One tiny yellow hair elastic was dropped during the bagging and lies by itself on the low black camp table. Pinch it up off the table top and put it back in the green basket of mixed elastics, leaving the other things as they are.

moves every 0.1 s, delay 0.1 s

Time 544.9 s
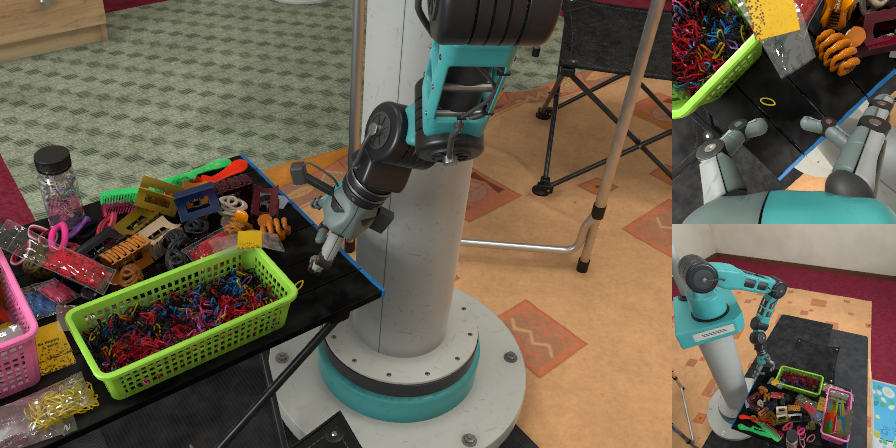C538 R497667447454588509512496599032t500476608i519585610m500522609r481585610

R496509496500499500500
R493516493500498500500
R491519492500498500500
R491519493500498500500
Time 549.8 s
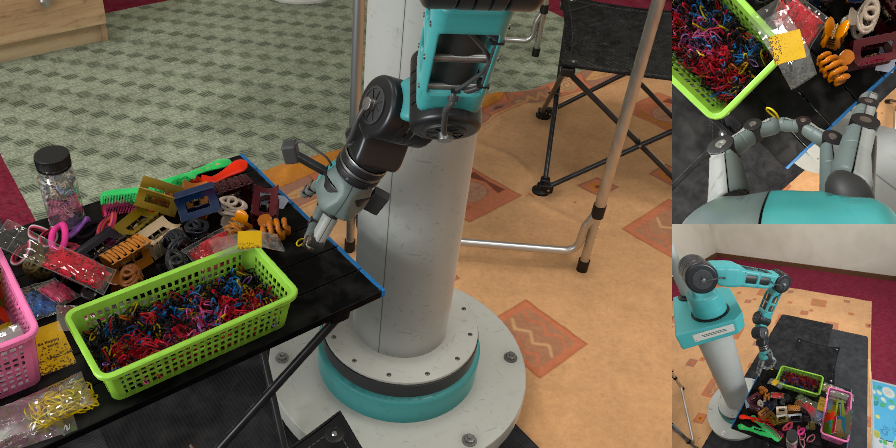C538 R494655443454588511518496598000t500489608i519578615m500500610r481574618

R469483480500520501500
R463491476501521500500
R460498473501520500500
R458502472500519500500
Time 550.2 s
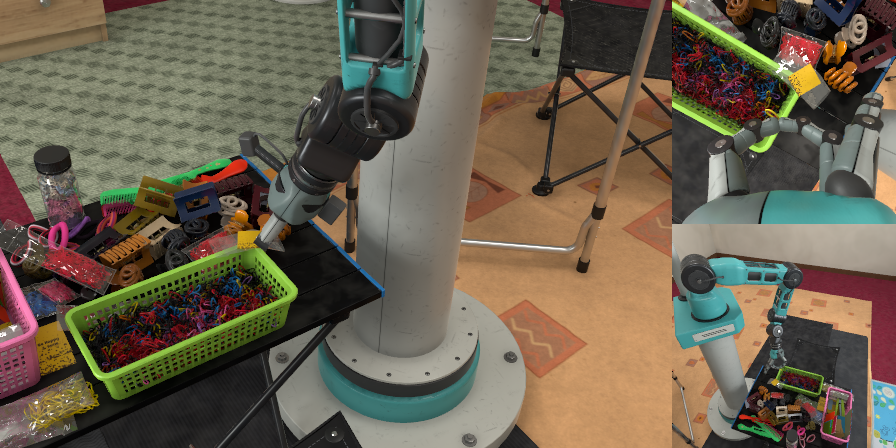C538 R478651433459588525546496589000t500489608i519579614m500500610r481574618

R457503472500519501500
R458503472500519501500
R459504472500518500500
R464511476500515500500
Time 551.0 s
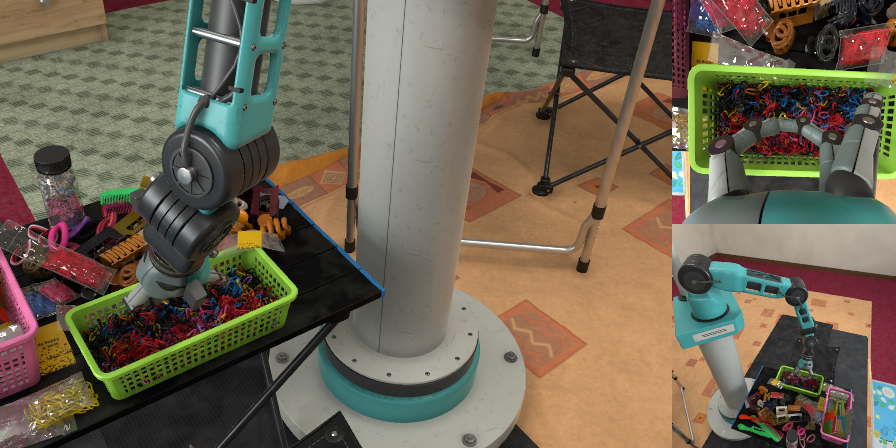C538 R452663416472587540578496563000t500489608i519579614m500500610r481574618

R500518500
R500509500
R500503500
hold
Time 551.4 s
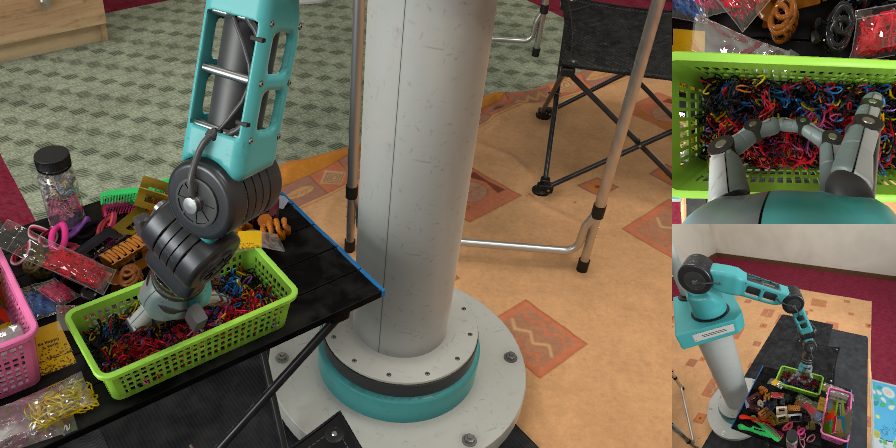C538 R452667416472587540578496563000t500489608i519579614m500500610r481574618

hold
hold
hold
hold
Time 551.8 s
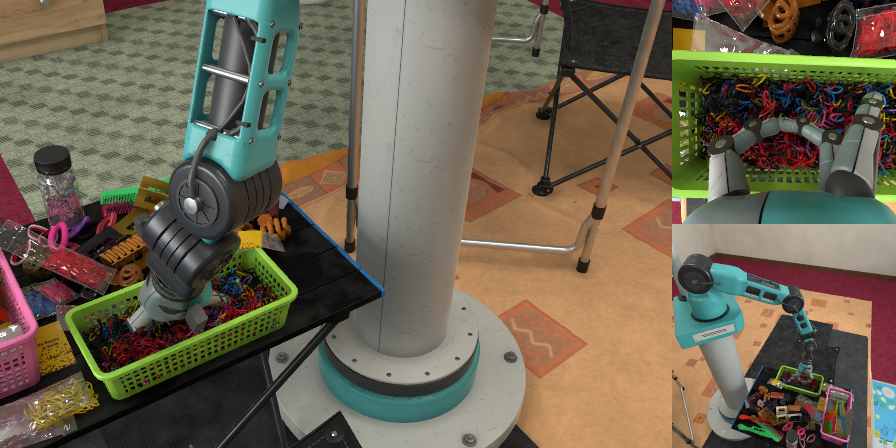C538 R452667416472587540577497563000t500489608i519579614m500500610r481574618

hold
hold
hold
hold
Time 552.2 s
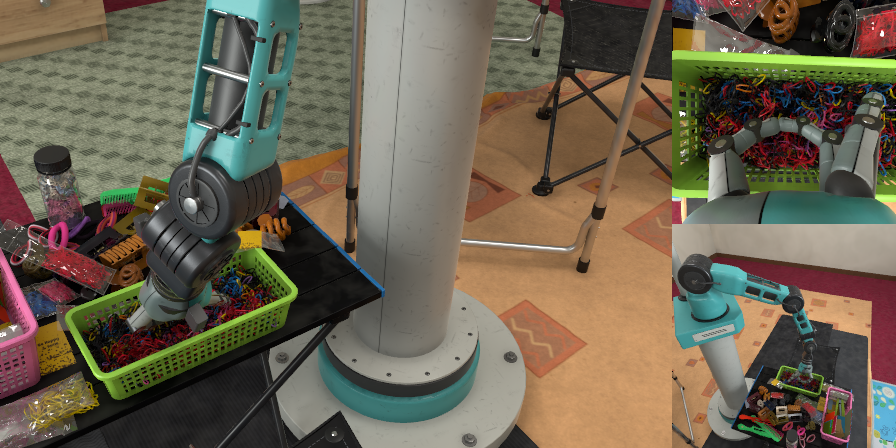C538 R452667416472587540577497563000t500489608i519579614m500500610r481574618

Rr500501499
Rt500500499i500502498m500501498r500504497
Rt500496500i500504497m500511500r500509493
Rt500493500m500516499r500511492
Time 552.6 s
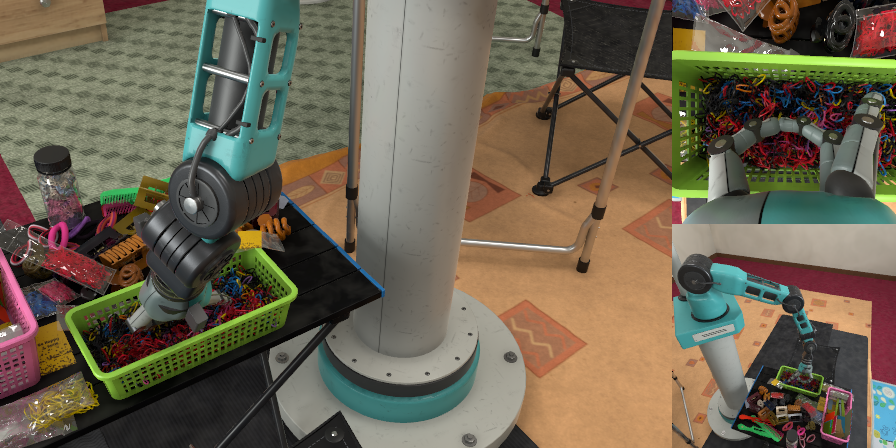C538 R452667416472587540577497563000t500489607i519579614m500502609r481577615

Rm500514500r500508494
Ri500503497m500509500r500505496
Ri500503497
Ri500503497
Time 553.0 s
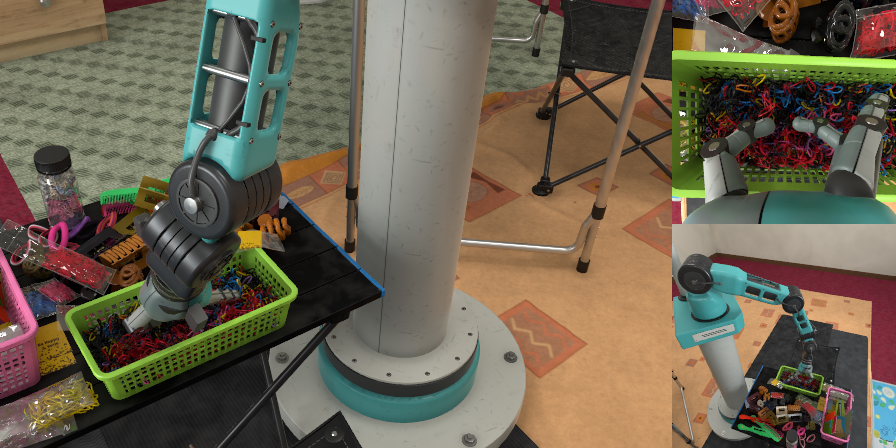C538 R452667416472587540577497563018t500483607i519582612m500516609r481586609

Ri500504496
hold
R500496500t500498500m500501500
R500478500t500495500m500505500
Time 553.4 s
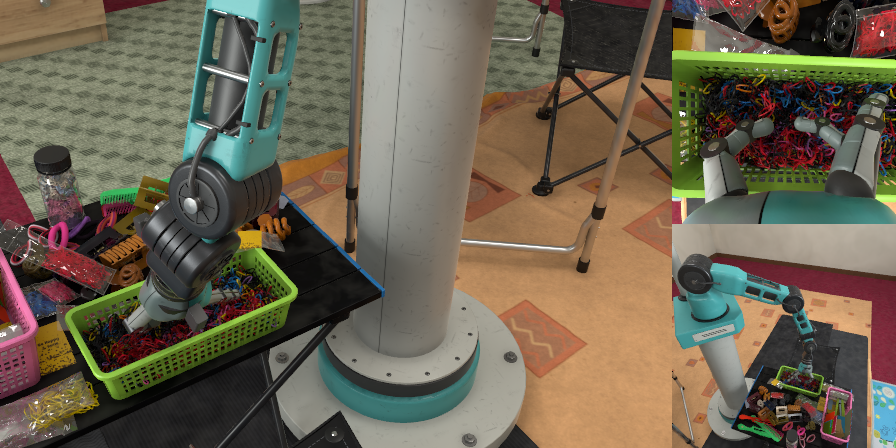C538 R452667416472587540577496563020t500482607i519582612m500517609r481586609

R500460500t500492501m500508500
R502452502t500489501m500510500
R503452503t500490501m500509500
R504453504
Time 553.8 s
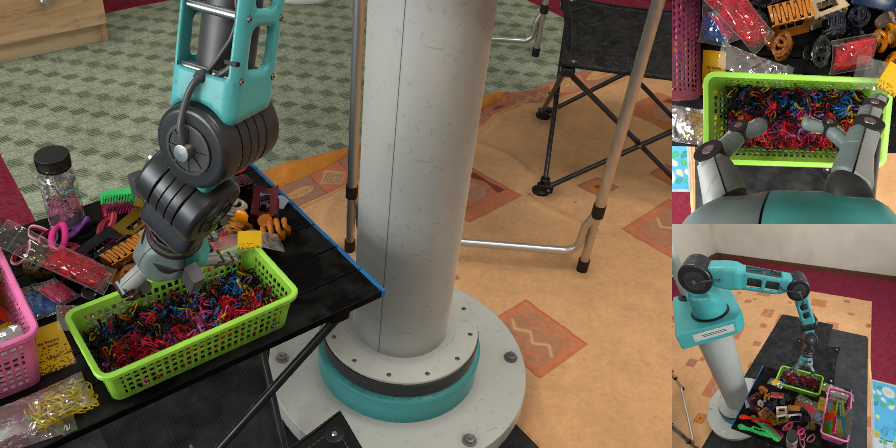C538 R453648417471587539577497563039t500473608i519582612m500526609r481586609

R504457504
R503474503
Rt500499500
hold
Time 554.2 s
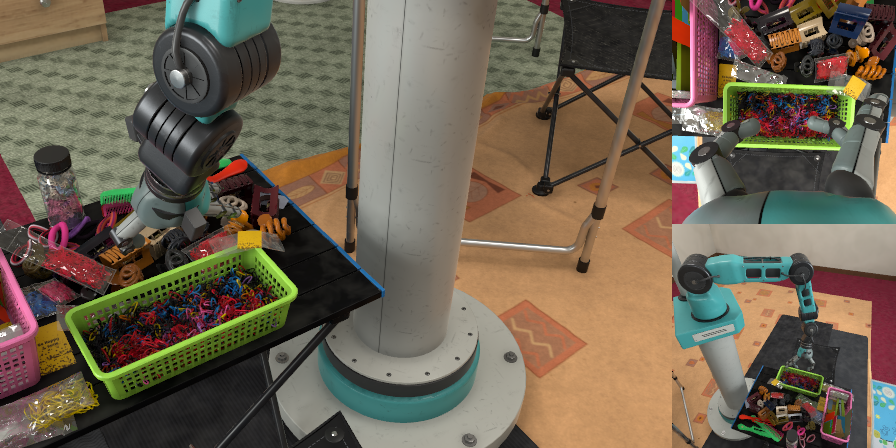C538 R454636418472587539577497563046t500469608i519582612m500529609r481586609

hold
hold
hold
hold
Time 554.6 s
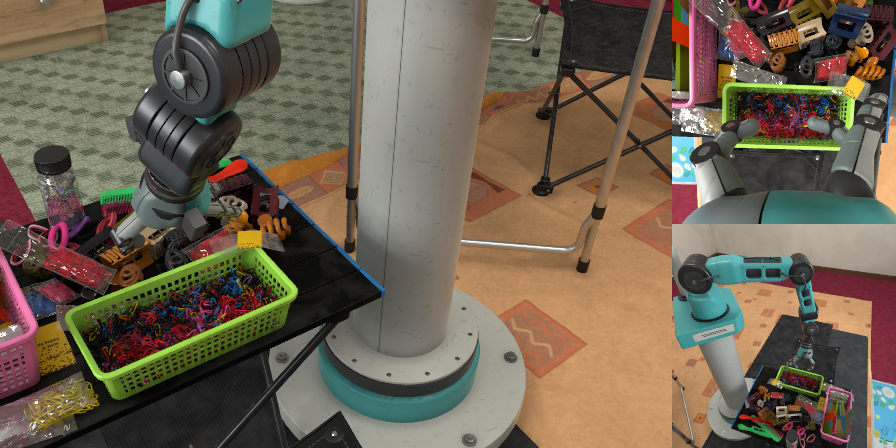C538 R454636418472587540577497563046t500469608i519582612m500529609r481586609

hold
hold
hold
hold
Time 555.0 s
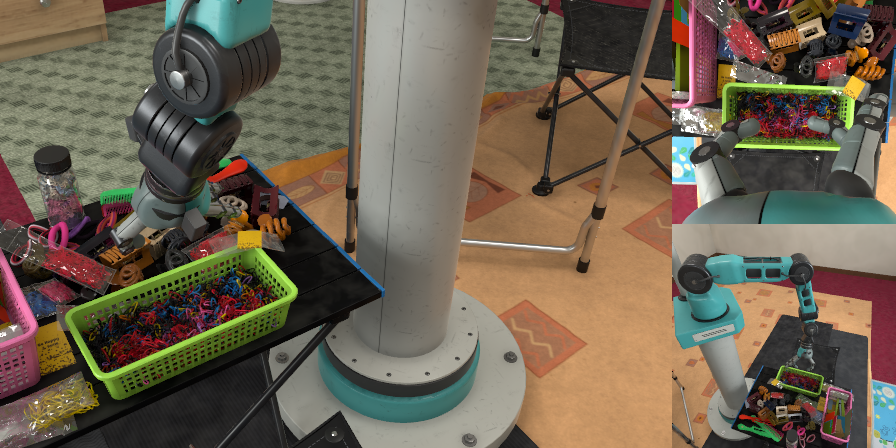C538 R454636418472587540577497563046t500469608i519582612m500529609r481586609

done
